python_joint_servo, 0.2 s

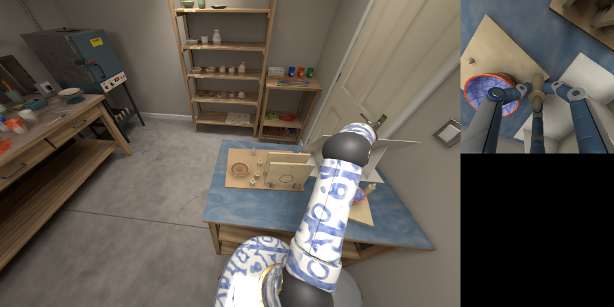R joints 14 47 -30 76 23 62 -46, 537 -300 91, 0 -3 -100, 100 0 0, 22, tips 0 -17 146, 16 9 146, -18 11 146. Torso joints 553. Base. Camera 21 161 720, 70 9 -71, 12 -99 0
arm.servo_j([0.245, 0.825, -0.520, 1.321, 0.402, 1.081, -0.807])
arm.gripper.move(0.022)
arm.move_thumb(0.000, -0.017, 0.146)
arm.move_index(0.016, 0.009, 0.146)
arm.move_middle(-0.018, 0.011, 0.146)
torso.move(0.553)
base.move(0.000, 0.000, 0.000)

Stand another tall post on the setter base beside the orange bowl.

arm.servo_j([0.247, 0.833, -0.515, 1.327, 0.405, 1.067, -0.809])
arm.gripper.move(0.007)
arm.move_thumb(0.000, -0.002, 0.138)
arm.move_index(-0.002, 0.000, 0.136)
arm.move_middle(0.003, -0.002, 0.133)
